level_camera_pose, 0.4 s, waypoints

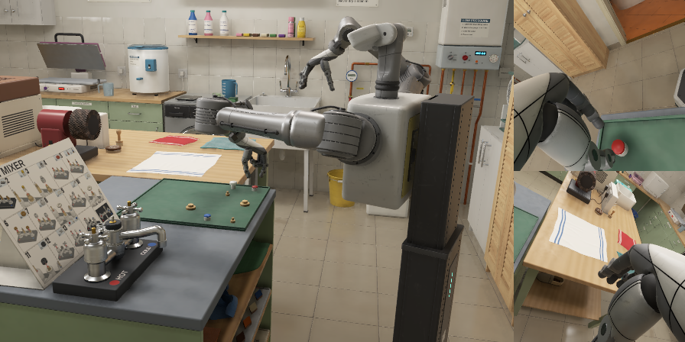R 232 227 1920, 0 100 0, -86 0 52, 104, tips 9 -10 133, 25 112 135, 7 113 135, -11 113 131. L 2 532 1761, 0 100 0, -95 0 -32, 17, tips 15 -27 134, 17 -74 136, 7 -46 80, -11 -43 71. Base. Camera 1464, 0 28 96, 100 -2 0
R558557730500600500414500552104t500500500i500500500m500500500r500500500 L501633690500600500405500468017t500500500i500500500m500500500r500500500 B500500500

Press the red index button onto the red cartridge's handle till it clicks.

L500641690500600500405500468017i500500499m500500499
